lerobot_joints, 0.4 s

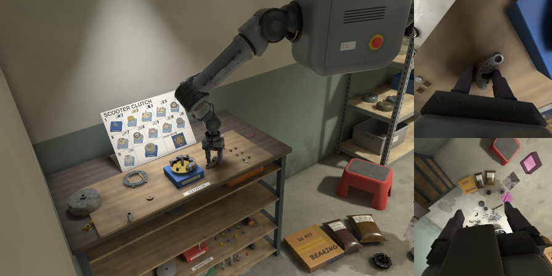R joints -46 124 18 98 -55 18 123, 453 -486 361, 0 0 -100, 0 -100 0, 94. L joints -8 57 -31 92 -50 -34 57, 262 415 30, 0 0 -100, 49 87 0, 46. Torso joints 650. Base. Camera -985 657 899, 85 -15 -50, -21 -98 -7
{"right_j1.pos": -45.9, "right_j2.pos": 123.8, "right_j3.pos": 18.5, "right_j4.pos": 98.0, "right_j5.pos": -54.9, "right_j6.pos": 18.3, "right_j7.pos": 122.8, "right_grip.pos": 100, "left_j1.pos": -7.8, "left_j2.pos": 56.6, "left_j3.pos": -31.4, "left_j4.pos": 91.6, "left_j5.pos": -50.4, "left_j6.pos": -34.1, "left_j7.pos": 56.9, "left_grip.pos": 49, "t1.pos": 650.3, "forward.pos": 0.0, "left.pos": 0.0, "turn_left.pos": 0.0}

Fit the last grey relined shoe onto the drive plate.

{"right_j1.pos": -45.9, "right_j2.pos": 123.8, "right_j3.pos": 18.5, "right_j4.pos": 98.0, "right_j5.pos": -54.8, "right_j6.pos": 18.3, "right_j7.pos": 122.8, "right_grip.pos": 100, "left_j1.pos": -7.8, "left_j2.pos": 56.7, "left_j3.pos": -31.3, "left_j4.pos": 91.7, "left_j5.pos": -50.4, "left_j6.pos": -34.1, "left_j7.pos": 56.9, "left_grip.pos": 6, "t1.pos": 650.4, "forward.pos": 0.0, "left.pos": 0.0, "turn_left.pos": 0.0}
